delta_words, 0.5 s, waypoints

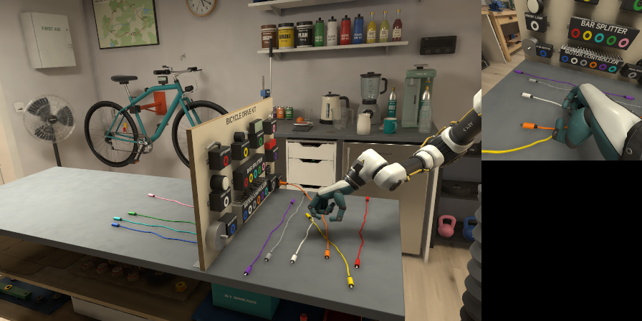R 229 488 937, -23 89 -40, -87 -1 49, 11, tips 17 28 106, 18 66 108, 7 43 74, -10 40 66, -21 39 60. Base. Camera 560, -2 29 96, 100 5 0

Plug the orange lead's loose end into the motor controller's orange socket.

R right 13 down 6 near 19 tipnear 2 ccw 7 open 1t500499500i500499500m500500500r500500500l500500499 B500500500
